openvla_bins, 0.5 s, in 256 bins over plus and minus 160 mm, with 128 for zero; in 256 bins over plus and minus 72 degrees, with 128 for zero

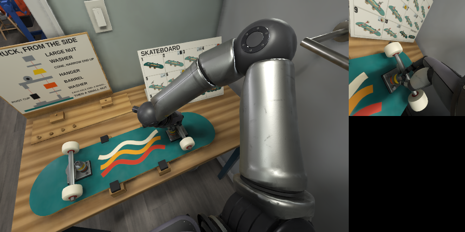R -7 42 622, 0 61 79, 71 -55 43, 4, tips 8 27 104, 15 50 105, 6 38 53, -8 36 47. Base. Head -25 52. Camera 637, 0 -62 -79

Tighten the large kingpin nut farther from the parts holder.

128 128 128 128 131 133 0 128 128 128 128 128 128 128 128 128 128 128 128 128 128 128 128 128
